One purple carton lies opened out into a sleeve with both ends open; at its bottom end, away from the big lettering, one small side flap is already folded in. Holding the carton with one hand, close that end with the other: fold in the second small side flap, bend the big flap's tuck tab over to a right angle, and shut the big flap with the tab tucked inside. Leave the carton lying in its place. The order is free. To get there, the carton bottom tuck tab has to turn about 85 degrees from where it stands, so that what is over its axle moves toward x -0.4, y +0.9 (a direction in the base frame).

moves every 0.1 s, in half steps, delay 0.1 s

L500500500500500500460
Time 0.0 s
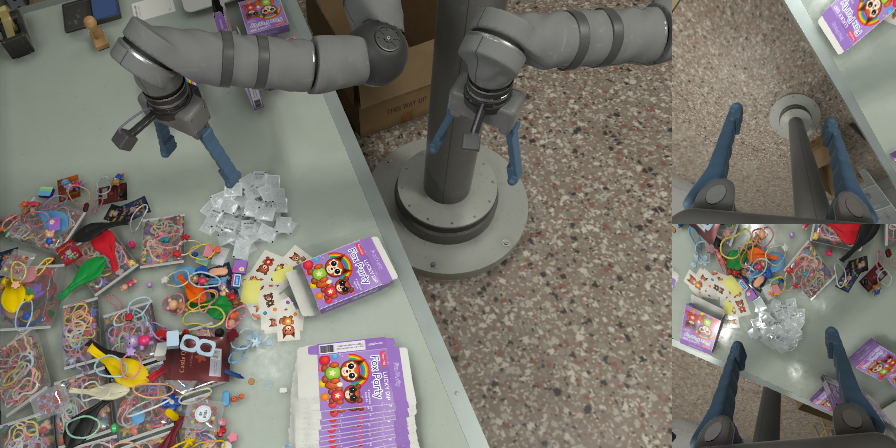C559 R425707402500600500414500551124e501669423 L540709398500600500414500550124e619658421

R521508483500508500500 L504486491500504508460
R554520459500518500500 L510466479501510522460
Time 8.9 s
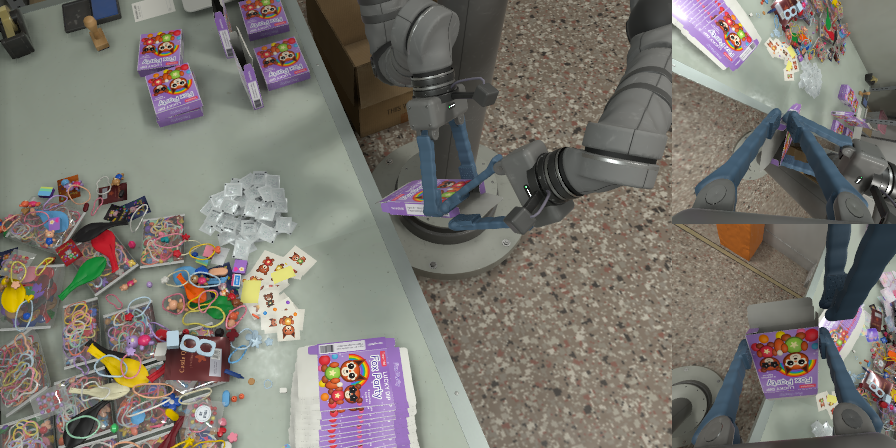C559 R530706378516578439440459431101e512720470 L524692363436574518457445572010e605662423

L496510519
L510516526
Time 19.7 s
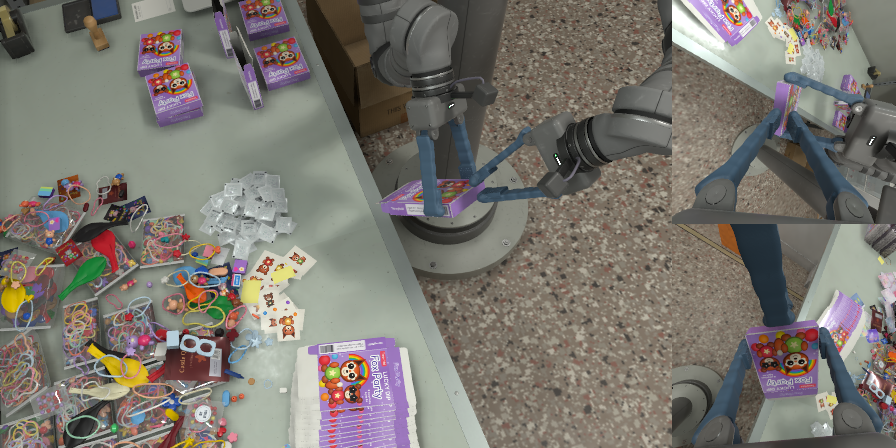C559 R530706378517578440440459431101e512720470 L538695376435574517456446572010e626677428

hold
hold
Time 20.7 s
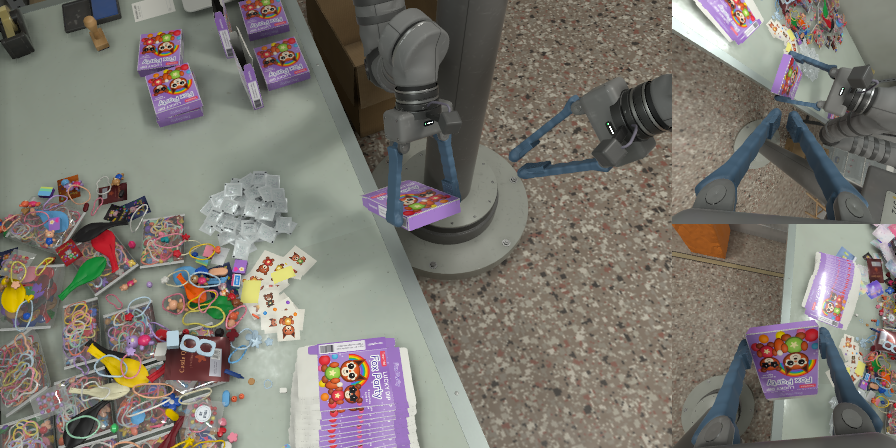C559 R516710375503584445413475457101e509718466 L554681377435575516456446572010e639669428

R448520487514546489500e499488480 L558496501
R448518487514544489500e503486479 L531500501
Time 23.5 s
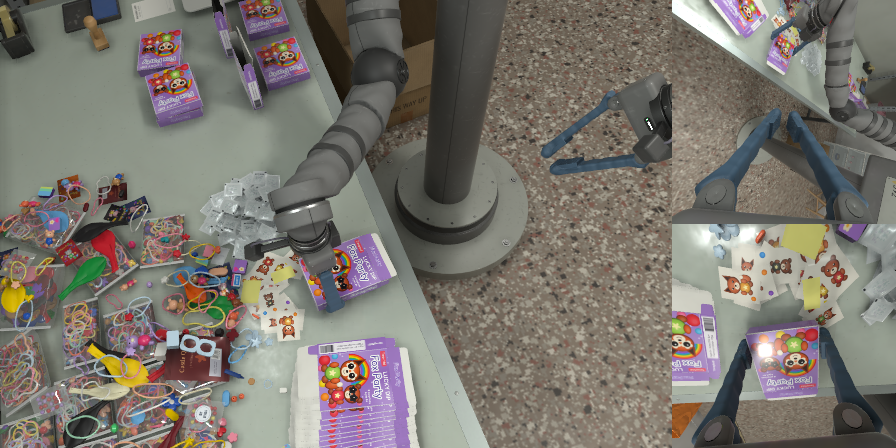C559 R474751366503600501460500592101e504699441 L561680377435574517456446572010e644669429

Re520492496
hold
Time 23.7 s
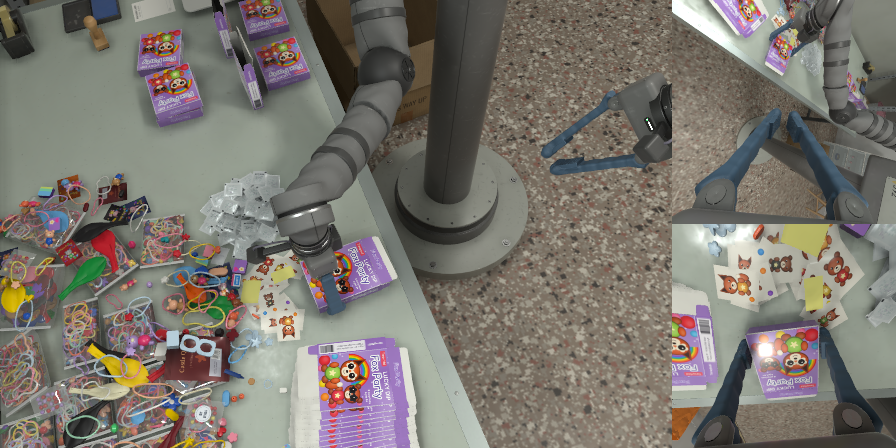C559 R474752366502600501461500592101e506698440 L561680377435574517456446572010e644669429

hold
hold
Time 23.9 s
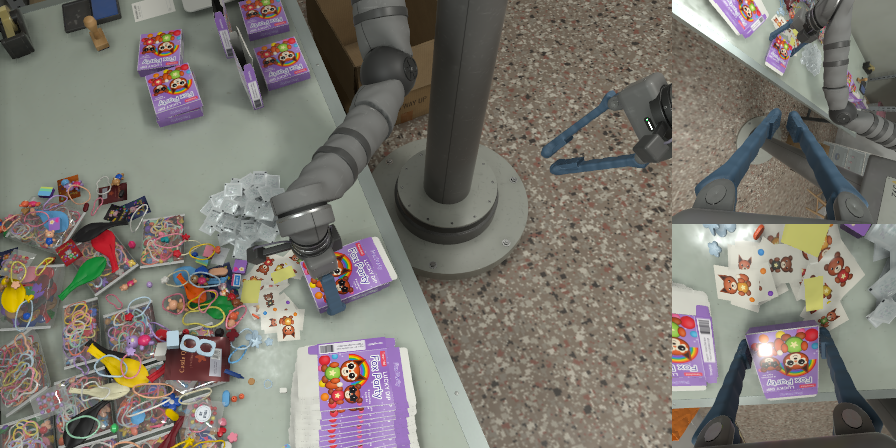C559 R474752366502600501460500592101e507698440 L561680377435574517456446572010e644669429

hold
R500502500500500500523
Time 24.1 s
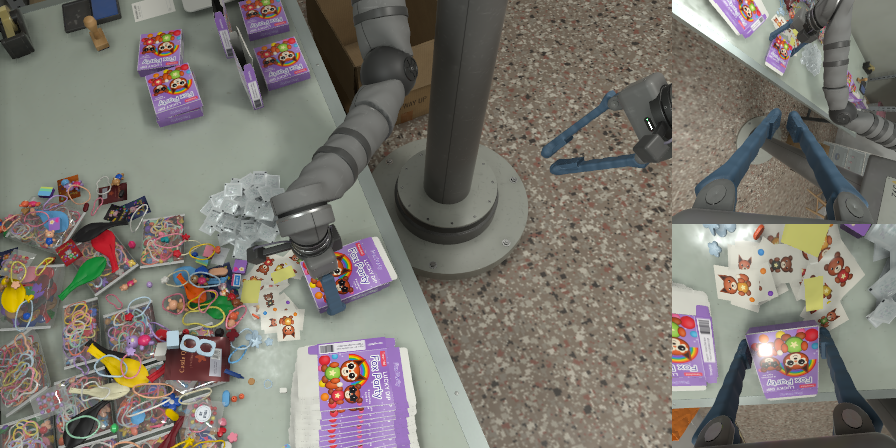C559 R474752366502600501461500592101e507698440 L561680377435574517456446572010e644669429

hold
hold
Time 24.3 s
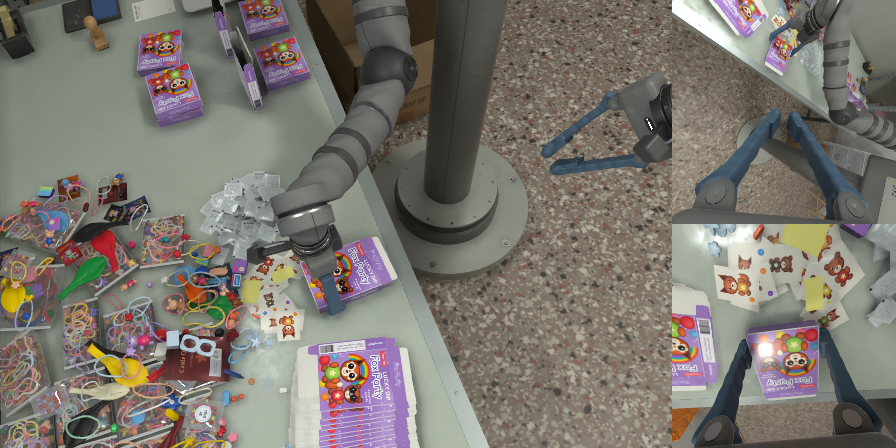C559 R474753366502600501461500592102e507698440 L561680377435574517456446572010e644669429

hold
hold
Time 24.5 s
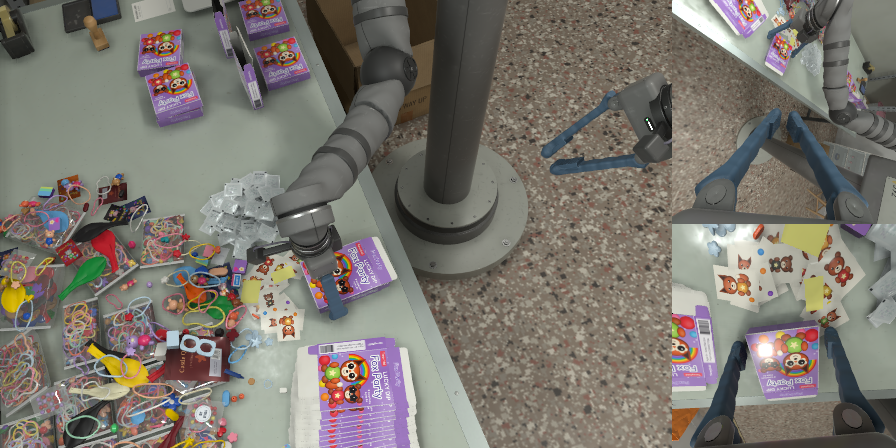C559 R474753366502600501461500592124e507698440 L561680377435574517456446572010e644669429

hold
R500492500
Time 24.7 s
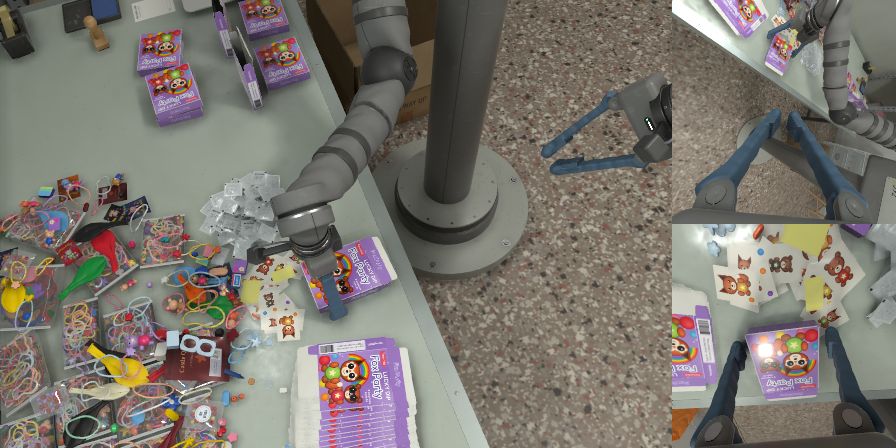C559 R474753366502600501461500592124e507698440 L561680377435574517456446572010e644669429

R500474500
R500448500
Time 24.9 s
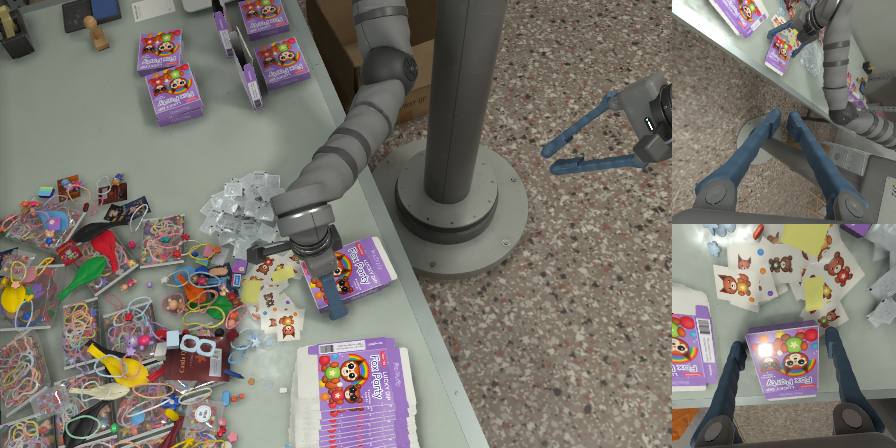C559 R474751366502600501461500592124e507698440 L561680377435574517456446572010e644669429

R500420500
R500398500
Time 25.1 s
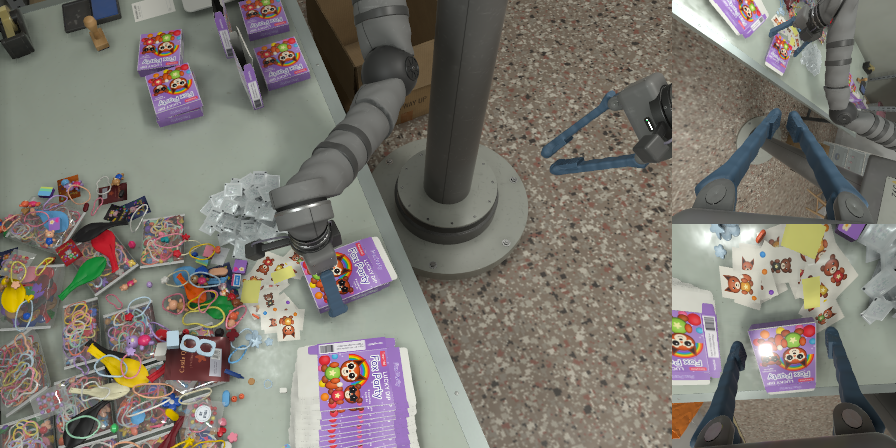C559 R474747366502600501460500592124e507697440 L561680377435574517456446572010e644669429

R500386498
R500398498
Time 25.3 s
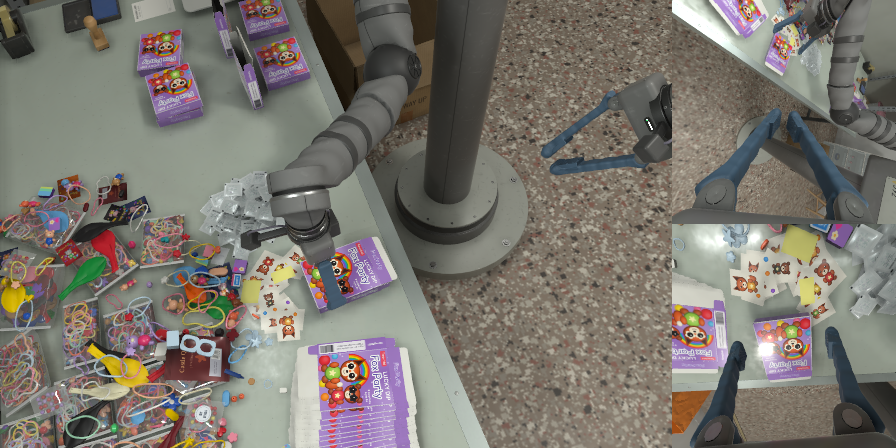C559 R474739366502600501460500592124e508695438 L561680377435574517456446572010e644669429

R502432500
hold
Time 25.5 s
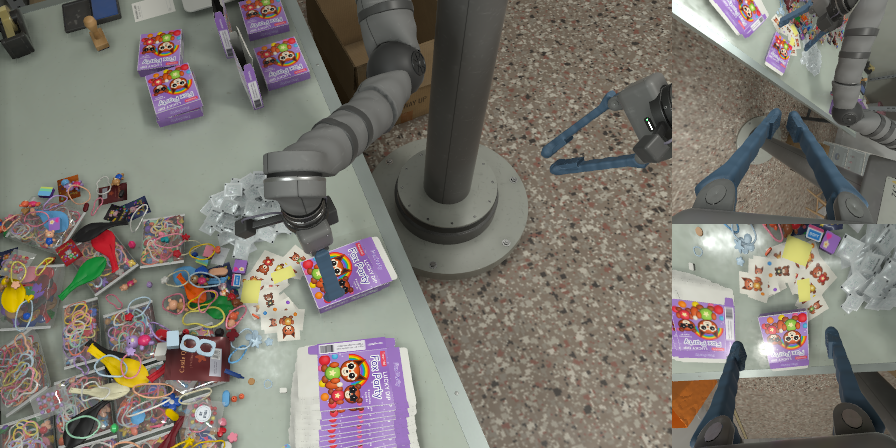C559 R474730366502600500461500592124e510692436 L561680377435574517456446572010e644669429

hold
hold
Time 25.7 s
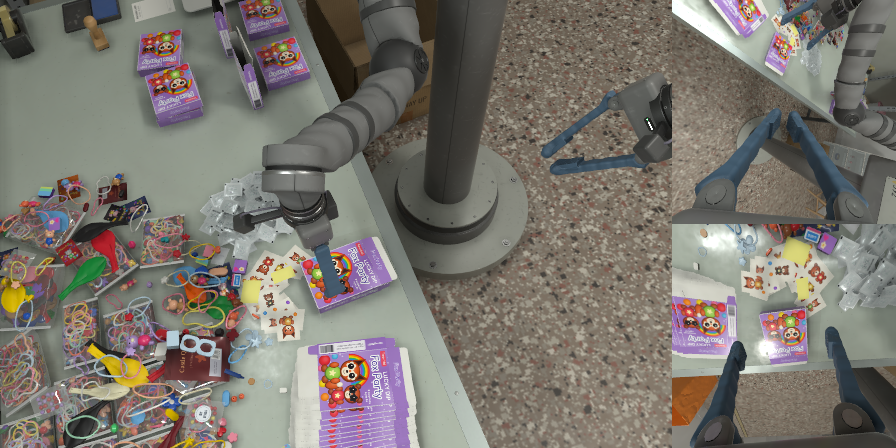C559 R474728366502600501461500592124e511690434 L561680377435574517456446572010e644669429

hold
L500500500500500500540
L500500500500500500540
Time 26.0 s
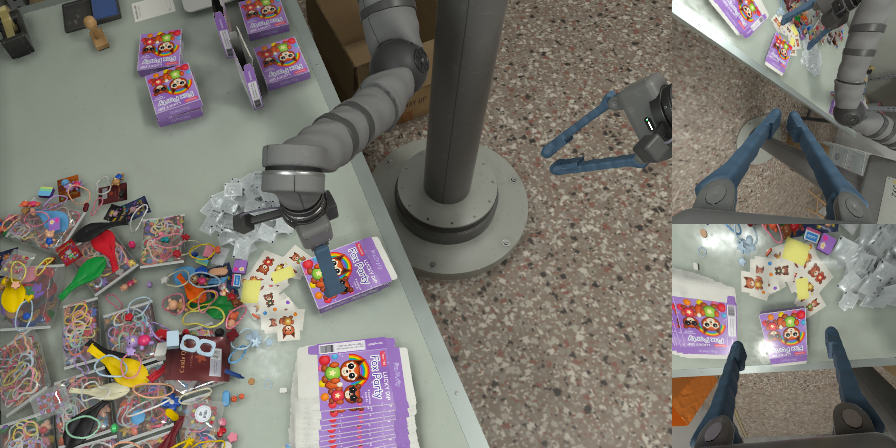C559 R474728366502600501461500592124e511689434 L561680377435574517456446572010e644669429

L500500500500500500540
L500500500500500500540
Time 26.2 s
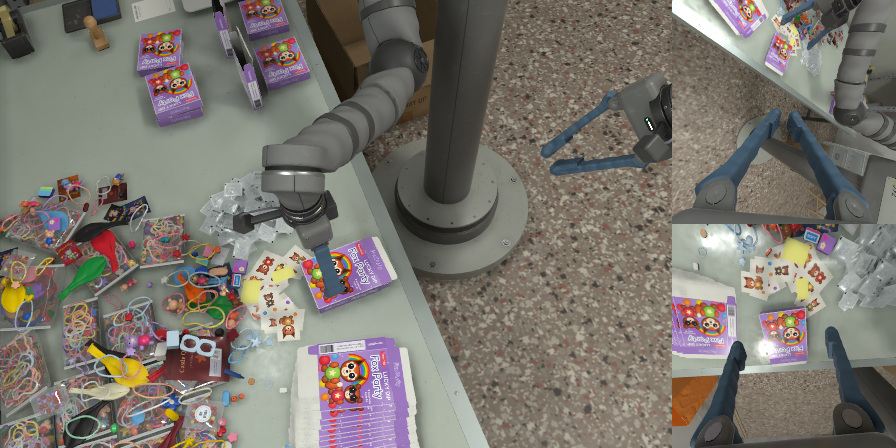C559 R474728366502600501461500592124e511689434 L561680377435574517456446572031e644669429

L500500500500500500540
L500500500500500500540
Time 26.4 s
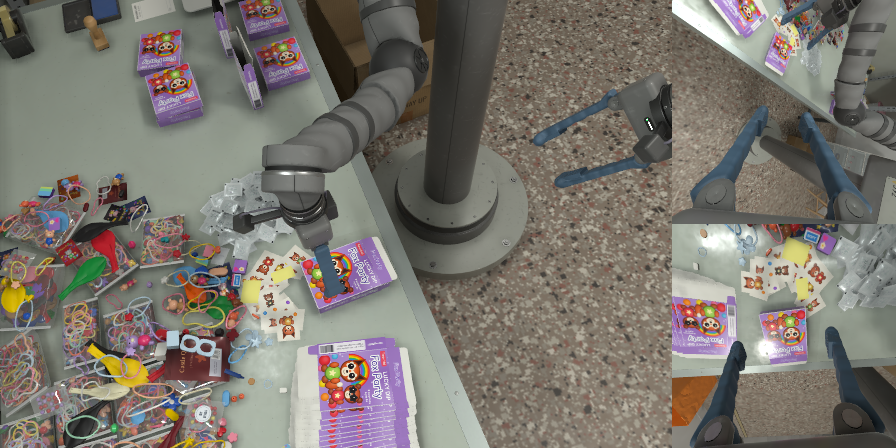C559 R474728366502600501461500592124e511689434 L561680377435574517456446572061e644669429

L500500500500500500540
L500500500500500500536
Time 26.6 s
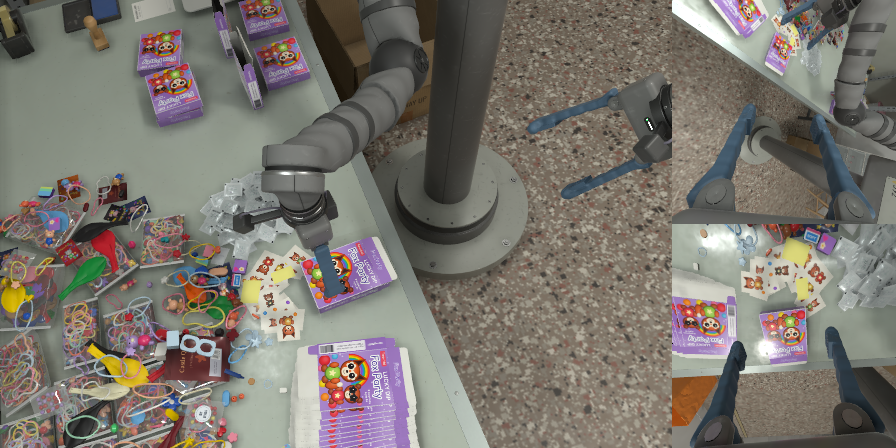C559 R474728366502600501461500592124e511689434 L561680377435574517456446572101e644669429

hold
hold
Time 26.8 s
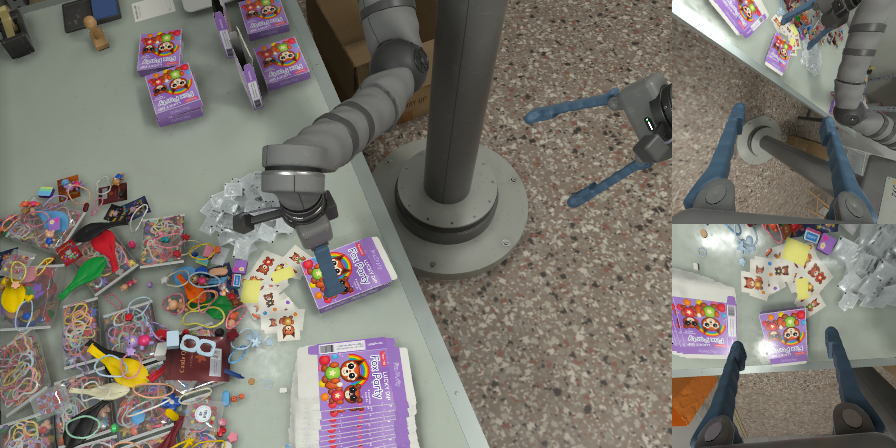C559 R474728366502600501461500592124e511689434 L561680377435574517456446572123e644669429

hold
hold
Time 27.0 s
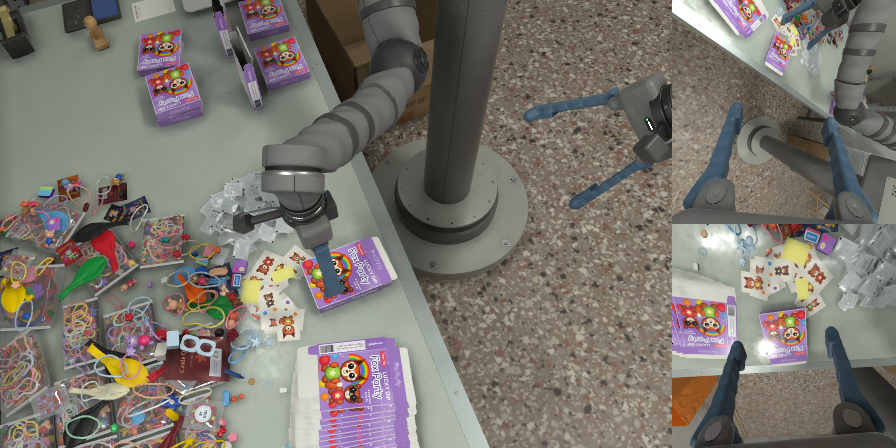C559 R474728366502600501461500592124e511689434 L561680377435574517456446572123e644669429

hold
hold
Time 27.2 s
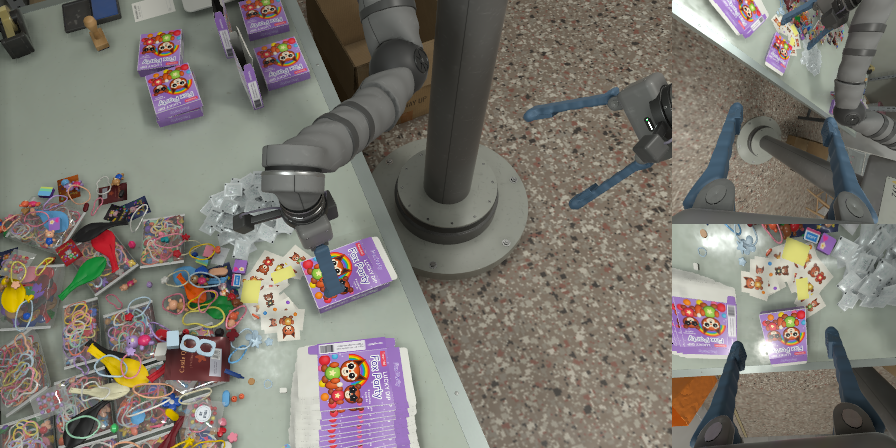C559 R474728366502600501461500592124e511689434 L561680377435574517456446572123e644669429

hold
hold
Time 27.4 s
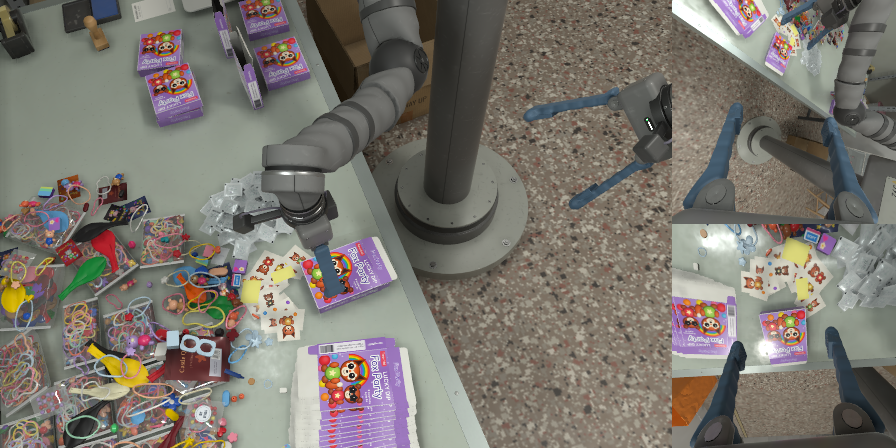C559 R474728366502600501461500592124e511689434 L561680377435574517456446572123e644669429

hold
hold
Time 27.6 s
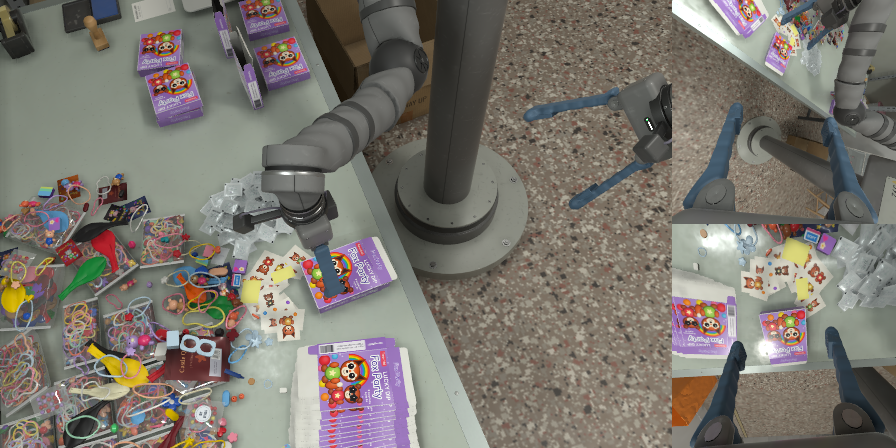C559 R474728366502600501461500592124e511689434 L561680377435574517456446572123e644669429

done
